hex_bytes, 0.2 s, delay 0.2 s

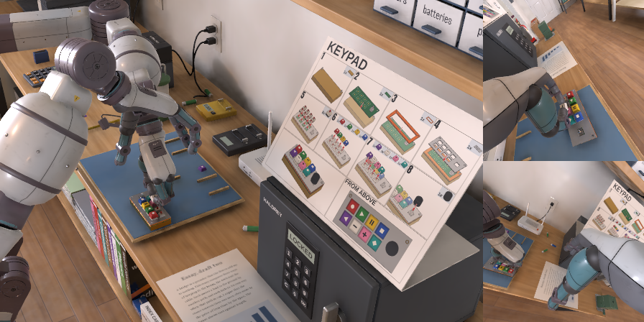R -163 678 1009, 0 100 0, 92 0 40, 119, tips 21 -14 152, 30 130 154, 6 130 155. L -199 944 1184, -6 100 6, -56 -8 82, 4, tips 24 -40 134, 27 -72 136, 9 -55 81. Camera 1018, 1 57 82, 100 -1 0

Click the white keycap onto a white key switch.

8008018008008008000008008008008008008008008008008027E78067FD8007E1FFF800800800800800800800800800
